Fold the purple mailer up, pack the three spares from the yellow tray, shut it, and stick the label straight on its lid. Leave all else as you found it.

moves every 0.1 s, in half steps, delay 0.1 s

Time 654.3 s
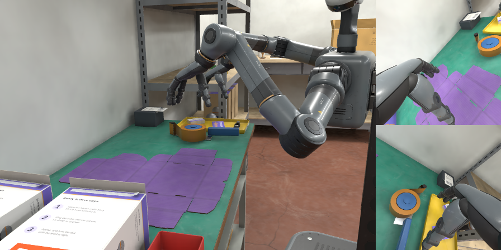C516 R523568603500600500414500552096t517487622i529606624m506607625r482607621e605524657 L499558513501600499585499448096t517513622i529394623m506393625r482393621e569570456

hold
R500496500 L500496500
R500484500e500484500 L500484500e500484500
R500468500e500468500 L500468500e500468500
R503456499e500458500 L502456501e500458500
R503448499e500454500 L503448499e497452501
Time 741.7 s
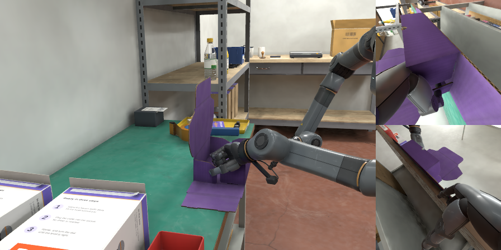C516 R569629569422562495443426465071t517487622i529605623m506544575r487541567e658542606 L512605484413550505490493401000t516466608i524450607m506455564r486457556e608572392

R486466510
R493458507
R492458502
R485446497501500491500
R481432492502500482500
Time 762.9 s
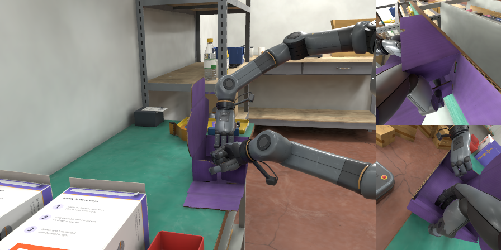C516 R532604534506598521476522405047t517516624i526578624m506580624r485577621e603520586 L511604486411545504492493401000t516466608i524451609m506455564r486457556e611576396

R499510504t500504500r500500499
R499510504t500504500r500501500
R501508503t500504500r500502500
R500508500t500504500
Rt500504500
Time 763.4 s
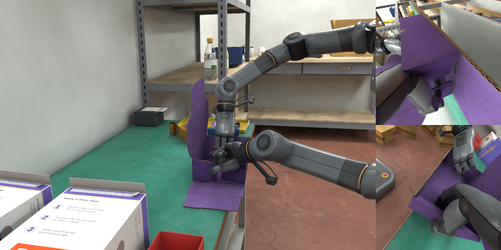C516 R532606535505597522476523406041t517522624i526577624m506581624r485576621e603520585 L511604486411545504492493401000t516466608i524451609m506455564r486457556e611576396

Rt500504500
Rt501506499i500496500m500498500r500499500
hold
R500502500494500501500t501506499i500495500m500497500r500498500
R499500502486500503500t501507498i500495499m500497499
R501498503483500503500t501509498i500494499
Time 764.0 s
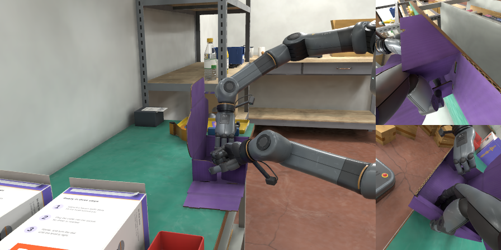C516 R532607535505598521476521405036t517525624i526576625m506579624r485576621e603521586 L511604486411545504492493401000t516466608i524451609m506455564r486457556e611576396

R501496506482500505500t501510498i500494499m500498500r500498500
R501496506481500504500t501510498m500498500
R500498507481500504500t501510497i500494499m500498500r500498500
R500498507483500503500t501511497i500493499m500497500r500498499
R501498506486500503500t501511497i499493499r500497499
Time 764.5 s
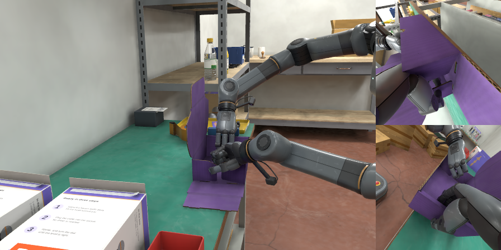C516 R532606536501600502475502403027t517530622i526572624m506575624r485573621e610528591 L511604486411545504492493401000t516466608i524451609m506455564r486457556e611576396

R501498503491500503500i499492499m500498500
Rt501511497i499491498m500497499
Rt501512497i499490498
Rt501514496i499489498m500497499
Rt502515496m500497500r500498500
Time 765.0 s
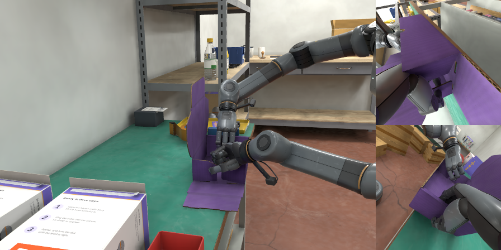C516 R533606537499600496475496403023t517532622i526571624m506573624r485572620e612529593 L511604486411545504492493401000t516466608i524451609m506455564r486457556e611576396

Rt502516495i499489497m500496499
Rt502517494r500498500
R498502496507500497500t502518494i499488497m500496499r500497500
R497504493518500495500t502513496i499491498m500497500r500498500
R497504491523500494500t502510497i500493498m500499500 L496508495
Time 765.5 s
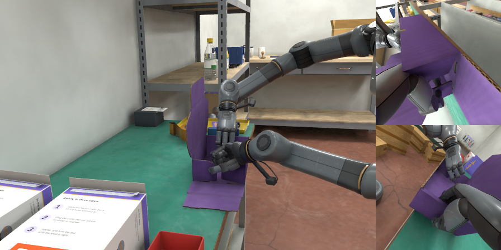C516 R533606537499600498475498403021t516533622i526570624m506571623r485571621e611529592 L511604486411545504492493401000t516466608i524451609m506455564r486457556e611576396

R497508491524500492500t502508498i500495499 Lt506479488
R498510492524500492500t501507499i500497500m500501501
R497512493526500493500t501507499m500502501
R498512496519500496500i500499500
Rt501508498r500501500
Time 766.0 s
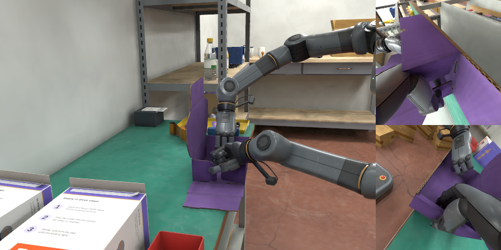C516 R532606535505598519476520405026t516528624i526569624m506571624r485570621e604521586 L511604486411544504492493401000t516466608i524451609m506455564r486457556e611576396

R500510500t501508498i500499500
Rt501507498m500499500
Rr500501500
Rt501508498i500499500r500499500
Rt502517495i500494499m500498499
Rt503527491i499489498m500495499r500497500
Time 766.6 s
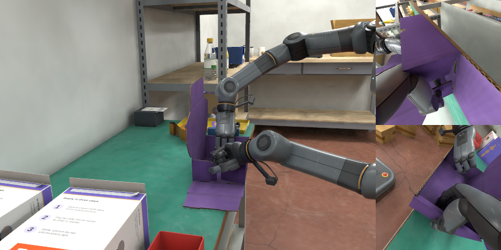C516 R532607535505597522476523406027t516527624i526570624m506572624r485570621e603520586 L511604486411544504492493401000t516466608i524451609m506455564r486457556e611576396

Rt504532488i499485496m500494498r500496499
hold
R498508499498500499500m500494498r500496499
R499506497493500500500
R501504496489500502500r500497500
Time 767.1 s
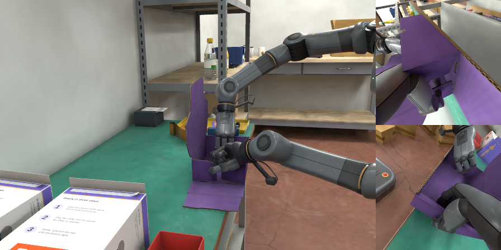C516 R532607536505598521475522406017t516533622i525566623m506568623r486567620e603521586 L511604486410544504492493401000t516466608i524451609m506455564r486457556e611576396

R501502496486500503500t504524490r500497500
R499500497486500503500t504524490i499488496m500496499r500497499 L498508499
R499500497486498503500t503522491i499488496r500496499
R501500496485498504500i499488496r500496499
R499498497485500504500t503521492i499488497m500497500
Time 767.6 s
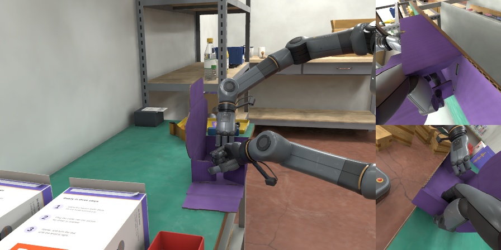C516 R532607537502600510476510404008t516539621i525562623m506564622r486564620e607524589 L511604486410544504492493401000t517466608i524451609m506455564r486457556e611576396

R499498497486500503500r500497500
R499498497486500503500t504520492i499489497m500497500
R500498500486500503500t504521491i499488496m500496499r500497499
R500498500488500504500t504522490i499487495r500496499
R500500500492500502500m500495498
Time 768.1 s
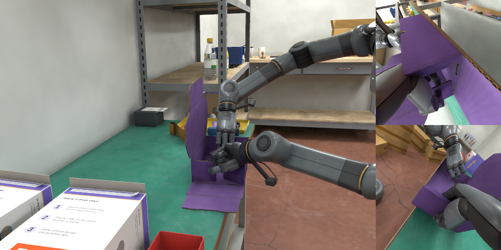C516 R533606537499600497475497403004t516541621i525561624m506563623r486563620e611529592 L511604486410544504492493401000t517466608i524451609m506455564r486457556e611576396

Rt504521491
Ri499486495r500495499
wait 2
L500508500497500498500
L500508500496500495500
L500508500498500496500
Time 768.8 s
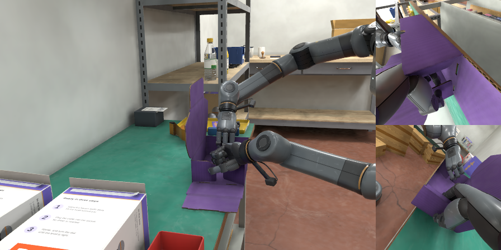C516 R533606537499600495475495403004t516541622i525561624m506562623r486563621e612530593 L511604486411545504492493401000t517466608i524451609m506455564r486457556e610575395

hold
hold
R499500494514500497500t504518493i499489496
R497502493527500492500t503512496i500492497m500497499r500496499
R497504493533500491500t502507498i500495498m500499499
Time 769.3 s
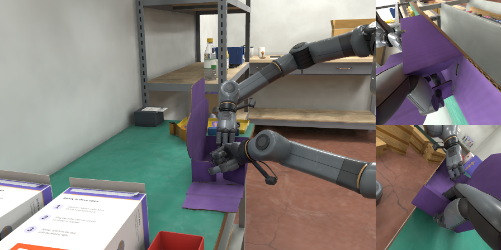C516 R533606537499600499475499403004t516541622i525561624m506562623r486562621e611529592 L511604486411546504491493401000t517466608i524451609m506455564r486457556e610575395

R497506493532502492500t502506499i500497499r500497499
R499506497521502494500t501505499i500498500m500501500r500498499
Rt501505499i500499500r500499500
R499506502t501504498i501500500m500503501
Rt501504499r499500500
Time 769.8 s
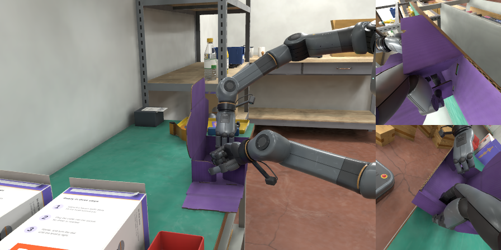C516 R533606536505598520475520405007t517538623i525561624m506563622r486561620e604521587 L511604485411546504491493401000t517466608i524451609m506455564r486457556e610575395

Rt501503499m500502501
hold
Rt500502499
Rt500501500
Rt500499500i500501500r500501500
Rt500499500i500502500m500501499r500502500
Rt500498500i500503500m500502500r500503500
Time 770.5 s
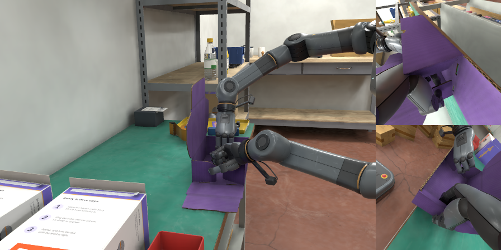C516 R532607536505598520475520405010t517537623i525561624m506565624r486562620e604521587 L511604485411546504491493401000t517466608i524451609m506455564r486457556e610575395

Rt500497500i500503500m500503500r500503500
Rm500502500
Rt500493500m500501500
R500496500497500501500i500501501m500499501r500501500 L499506502t507479488
R503482499488500504500m500498501
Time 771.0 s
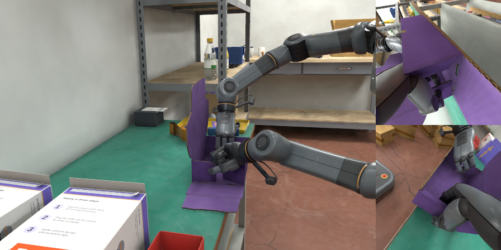C516 R533607536505598519475520405019t517531623i525565624m506568623r486565620e604522587 L511604485411546504491493401000t517466608i524451609m506455564r486457556e609575395

R503464499479500506500 L498504503
R502446501479498506500t500499500
R501434503483498503500
R501426503486498503500
R500434507489498502500 L498504499
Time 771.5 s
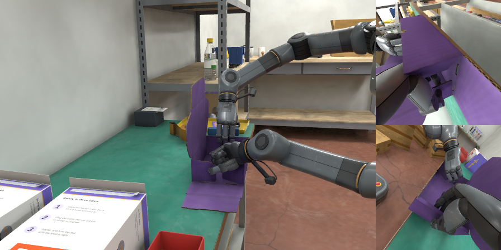C516 R533596536501600505476506403021t516528623i525566625m506566624r486566620e610520593 L511604486411546504491493401000t517466608i524451609m506455564r486457556e609575395

R503466521493498500500
R507496529
R504516519
R500522507
R500526500
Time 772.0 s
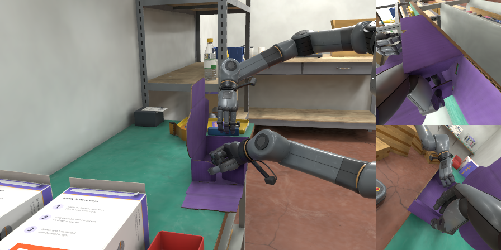C516 R534588540500600500477500403021t516528623i525566625m506566624r486566620e614518596 L511604486411546504491493401000t517466608i524451609m506455564r486457556e609575395

R501524503
R501528506i500501500m500501501
R501534506m500502501
Ri500502501m500503502
R502532508i500504501
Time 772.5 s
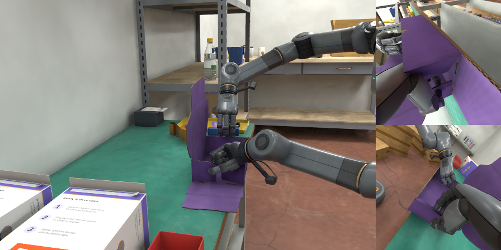C516 R534591540499600498477498403019t516528623i525564624m506564623r486566620e614521596 L511604486412546504492493401000t517466608i524451609m506455564r486457556e609575395

Rm500505503
Ri500505502m500505504
R502522508t500495500i501510502m500511504r500505501 L497504501498500496500t504486493i499511492
R503498507t500489500i502518501m500517504r499511501 L494502498501502484500t501497498i500503498
R501480503503504499500t500485500i502524500m500521503r499512501 L493502496502502472500t500501500i500499500
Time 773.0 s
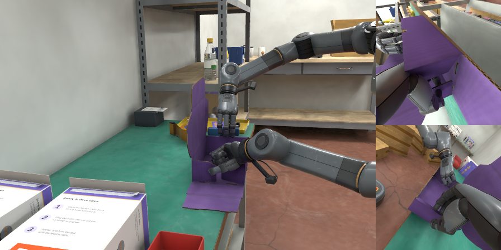C516 R534591540499600499477498403025t516526623i525568625m506566623r486568621e614521596 L511604485413549504491493401000t518466608i524450609m506455564r486457556e608574395

R497476491498518503500t500485500i502518499m500526500r499512500 L493500493502502468500t500502500
R497482483494532506500i501506500m500510499r499510500 L495500489502502468500t500502501i500498501
R501492481493538507500i500499500m500501499 L497498491504502469500t500503500i500497500
R499494483493538507500m500494499 L500490493507500468500t500506500i501490500m500501503r500501503
R498494484492536509500i500498500 L512466493513494473500t500510500i502485499m500501507r500501505
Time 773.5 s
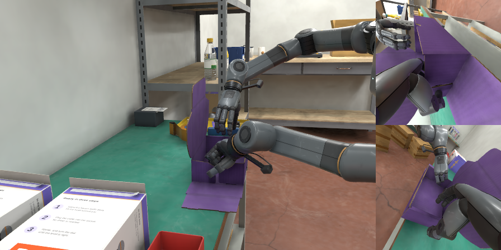C516 R533587537494600495452493413061t516509623i527586625m506587625r484585621e620516601 L511605483432573508488500401003t517470608i525446609m506455564r486457557e593560387

R497492483492536509500 L526448491518486476500t500514500i502482500m500502507r500501505
R501492481492536509500 L535446483522484478500t500515504i502482500m500500506r500501505
R499492480493538507500 L537452474523484479500t500516511i502482507m500500505r500501505
R498494482494538508500 L537464462522484478500t499516514i501482514r500501504
R497494479493534507500 L534478456521484480500t499519511i501483514r500501503
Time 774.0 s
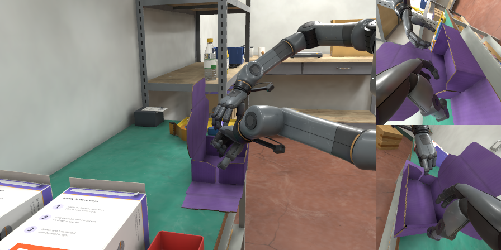C516 R532585533485599492428484433060t516509623i527585625m506585624r484585621e622510602 L519593479446583514503519402035t517490616i527420614m506457573r487459564e598556380

R499494476491528506500 L530488458518486483500t500517504i501484508
R501494481492524504500 L525494462514490486500t501513500i502485502
R498494492495524504500 L522496464513490487500t501508498r500500501
R496494495496530507500e458412407 L526496457516488484500t500505499i500494499
R495492489494536508500e471448432 L533496450519486482500
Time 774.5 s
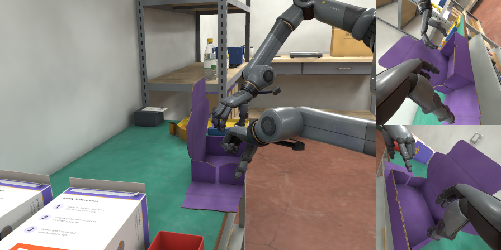C516 R532583527477597490413475457060t516509623i527585625m506585624r484585621e609478582 L527591467458588523520533408070t517512622i529395624m506457574r487460567e612547369

R496494488494538508500e481478461 L538496443521484480500e558452467
R497498486496536507500e483498475 L538498443521484480500
R491512482499518497500e483512486 L530518448519484489500
R479526477504496486500e480526494 L522540452520484499500
R477536477508484481500e479534498 L517554453521484504500e478406483
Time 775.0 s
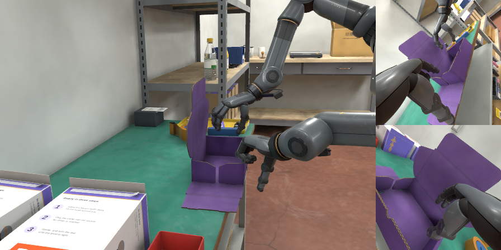C516 R530584524474596494406473477060t516509623i527585625m506585624r484585621e605476575 L536593454465588533536545419071t517513622i529394624m506457574r487460567e623537362

R479540484508480481500e480538501 L514558450520484506500e444394487
R485544490507480478500e479540498 L513556444519482508500e468450498
R489550495507480476500 L517558446523482508500
R492554494508478477500 L522564445526480508500
R494558498506486484500 L517576456528480509500
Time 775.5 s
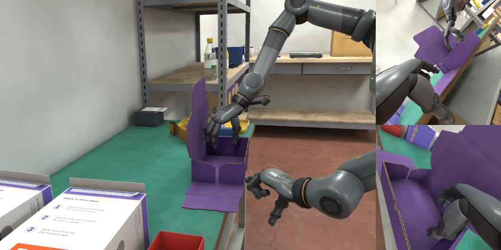C516 R526596520495600498409495459060t516509623i527585625m506585624r484585621e599486574 L540608440454577544545563436071t517513622i529394624m506456574r487460567e619523360

R496560499 L508588469525480509500
R497548501 L498592489522484507500
R499532502500500500500 L492590504516488506500
R500522500 L493560507508492503500
R501518498 L498524503
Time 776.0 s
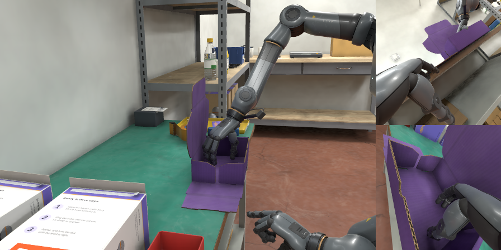C516 R525608520500600500411500455060t516509623i527585625m506585624r484585621e594497572 L541631436443565551548576457071t517513622i529394624m506457574r487460567e624548367

R503514499
R503514502t501500500 L498500499500500500500
hold
Ri500501500
Rm500501501
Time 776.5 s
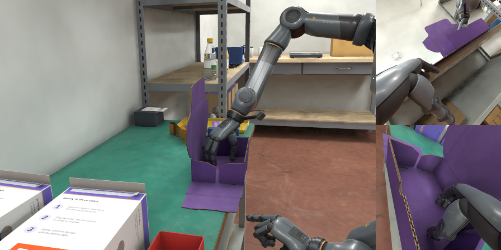C516 R525609520500600500411499455059t516508623i527584625m506585624r484585621e594498572 L541632436442564551548577458071t517513622i529394624m506457574r487460567e624551369

Rt501500501i500502500
L500500500
L501498498
hold
Ri500499500m500502501
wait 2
Rt502500500
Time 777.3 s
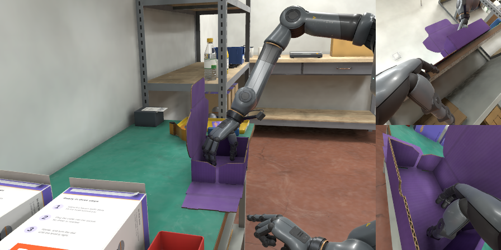C516 R525609520500600500411500455060t517508624i527585625m506584624r484585621e594498572 L541631436442564550548577458071t517513622i529394624m506457574r487460567e624551368

hold
Rm500503501
hold
Rt502500500
hold
hold
hold
Rm500503501
hold
Rm500504501
hold
hold
hold
hold
hold
hold
hold
Rt502499500m500504501
hold
hold
Rm500505501
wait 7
Ri500499501
Rm500505502
hold
hold
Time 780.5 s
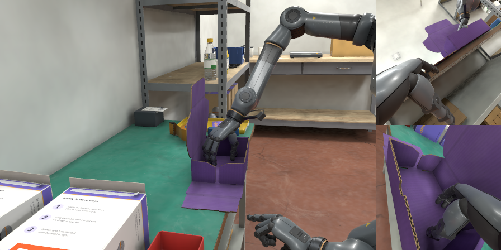C516 R525609520499600500411499455060t517508623i527585625m506585625r484585621e594498573 L541631436442564550548577458071t517513622i529394624m506457574r487460567e624551368

Rm500505501
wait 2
Ri500500499 L481502504
L461502508e476508508
L453502509
L456498509
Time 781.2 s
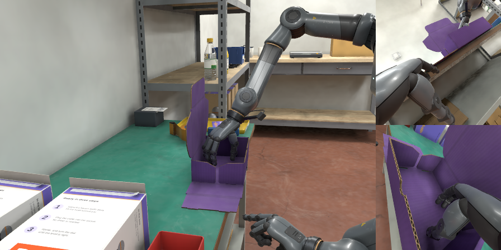C516 R525609520499600500411499455060t517508623i527584625m506585625r484585621e594499573 L538631437442564550548577458071t517513622i529394624m506457574r487460567e622552369

L471484504
L486466500
L489460498500506500500
Rt500500501m500505500 L486458500498512499500
L481448504498518496500
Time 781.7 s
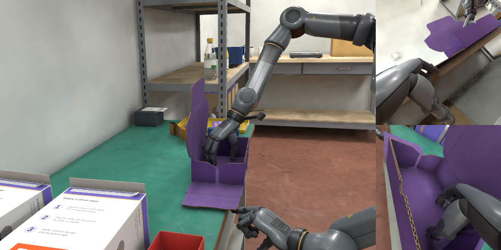C516 R525609520499600500411499455060t517508623i527584624m506585625r484585621e594498573 L531625438443564551548577457071t517513622i529395624m506457574r487460567e619549368

L478434512494524494500
L477428521493526493500
Rt500502500i500498500m500501500 L477426531493528493500
Rt500508499i500495500m500498500 L480430542492528494500
Rt500515499i499492500m500495500 L481434550490528493500
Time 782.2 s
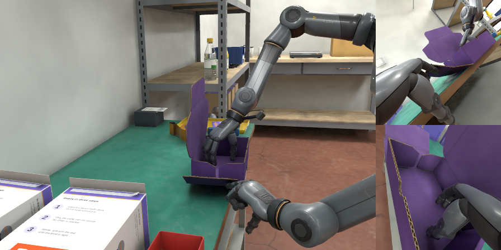C516 R525609520500600500411500455061t517509624i527584624m506587624r484585621e594498572 L526606443460570559539571442070t517513622i529396624m506457574r487460567e607530365

Rt501516499i499491500 L488444557490528493500i500498499
Rt501512499i500495500m500495500 L497452563490530493500i500497499
Rt501506499i500499500m500498500 L500464569489530495500
Rt501501500i500501500m500501500 L501474568491528496500
Rt500498500i500502500 L500486543495518497500i500497499
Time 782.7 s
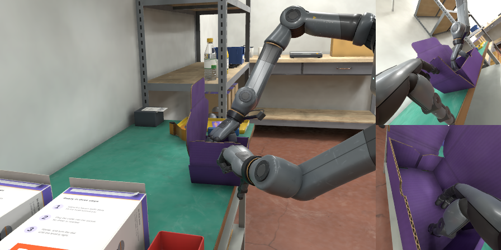C516 R525609520500600500411500455048t517516623i527580625m506582624r484585621e594498572 L525594457478577559527563427071t517513622i529396624m506457574r487460567e598524367

Rt500497500i500503500
Rt500496500i500504500m500502500 Li500498499
Rt500495500
Rt500495501 L499502502
hold
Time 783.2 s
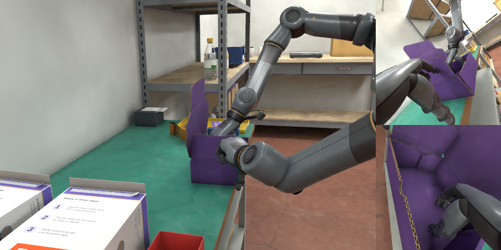C516 R525609520500600500411500455049t517515623i527580624m506583624r484585621e594498572 L525592463483579559522562424071t517513622i529395624m506456574r487460567e594523369

Rt500495501i500504501 L498502503
Rt500495500 L498502503
L498502503
Rt500495500i500503500
hold
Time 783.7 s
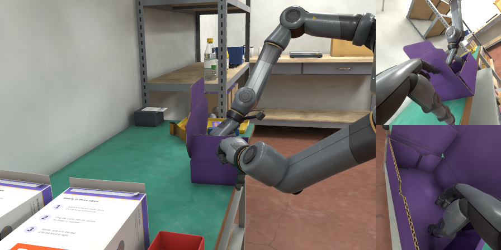C516 R525609520500600500411499455052t517514623i527582625m506584624r484585621e594498572 L525592463483579559522562424070t517513622i529396624m506456574r487460567e594524369

Li500496498
Li500499500m500500501
L499502502i500498500m500499512r500501505
Lm500489532r500499524
Lm500460546r499473549
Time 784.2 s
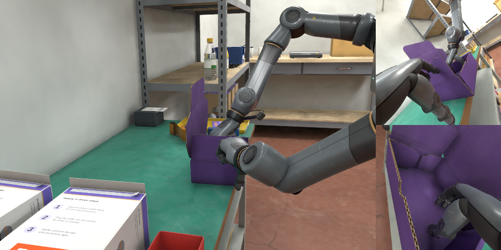C516 R525609520500600500411500455053t517514623i527582625m506584624r484585621e594498572 L525592463483579559522562424071t517513622i529395624m506457577r487460568e594524369

Lm500440536r496446549
Lm500448517r495436528
Li500498499r496456506
Lm500490500
Li500497499r499493499
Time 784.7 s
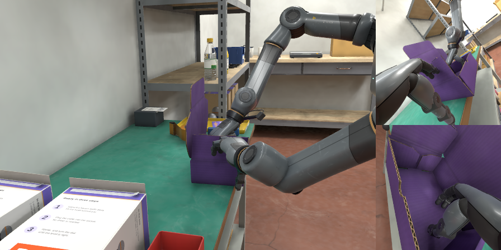C516 R525609520500600500411500455053t517514623i527582625m506584624r484585621e594498572 L525592463483579559522562424096t517513622i529396624m506396624r483400622e594524369

L495496511496506499500t500496501i500503500m500506500r500503499
L491488528489514498500m500505500
L488484540483520496500t500496501i499506500m500504499
L487488544480522494500t500494501i499505500m500505500r500505500
L486494546479522496500t500492501i500505500m500505500r501506500
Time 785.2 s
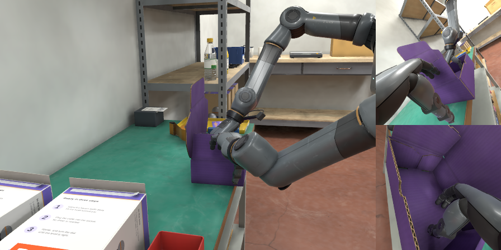C516 R525609520500600500411500455053t517514623i527582625m506584624r484585621e594498572 L524590468490583555515556419092t517509623i528402625m506399624r483399621e589522372

L488500547478524497500i500504500m500506501r501506500
L490508548475524498500t500495500i500504500m500505500r501506500
L488516547474524499500t500497500i500504500m500505500r501506500
L487524542476524501500t500496500i500504500m500505500r501506500
L487526534477522502500t499496500i500504500m500505500r501506500e450490558
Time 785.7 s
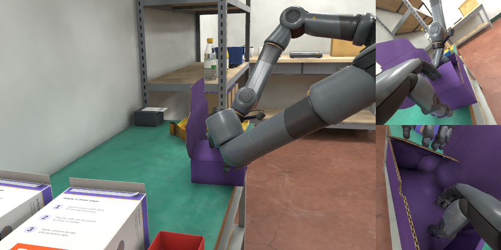C516 R525609520500600500411500455053t517514623i527582625m506584624r484585621e594498572 L522591479501593537497537407074t517500624i527412625m506407625r483408621e574519384

L488526528476520503500i500504500m500505500r501506500
L490524522473518504500t500496500i500504500m500505500r500505500
L493522517471512504500i500505500m500505500r500505500
L497520512472506506500t500496500i500505500m500505500r500505500
L499520509475502505500t500496500i500505500m500505500r500505500
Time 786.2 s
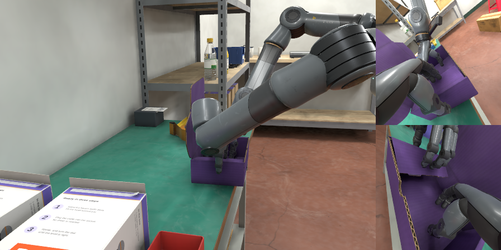C516 R525609520500600500411500455053t517514623i527582625m506584624r484585621e594498572 L520598485503599514479515403062t517495624i527418625m506414625r484416621e563516398

L501520506475500505500t500496500i500501500m500505500r500505500
L501522506478498504500t500496500i500499500m500505500r500505500
L499522504478500504500t500496500m500501500r500505500
L499522502481500504500t500496500m500499500r500505500
L498518499482500502500t500496500r500505500
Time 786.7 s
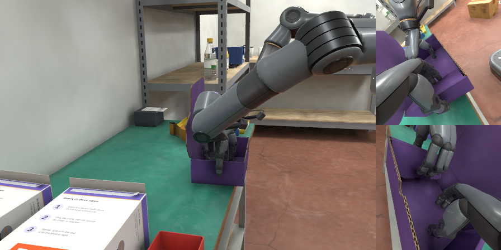C516 R525609520500600500411500455053t517514623i527582625m506584624r484585621e594498572 L520603486498600491478491403052t517489624i526421625m506420625r485424621e558510408

L499518497483500503500t500495500r500499500
L499516497483500503500t500495500
L498514496489500502500t500495500r500498500
L498512496t500495500
L498512496t500495500r500500501
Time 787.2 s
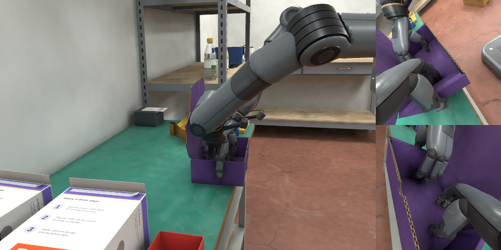C516 R525609520500600499411500455053t517514623i527582625m506584624r484585621e594498572 L520606485495598479479478405047t517483624i527420625m506419625r485424621e557508412

L498510496t500496500
L497508498t500496500
L497506501t500496500
L500508500498500499500t500496500
L499508497496500499500t500500499i500501500r500501499
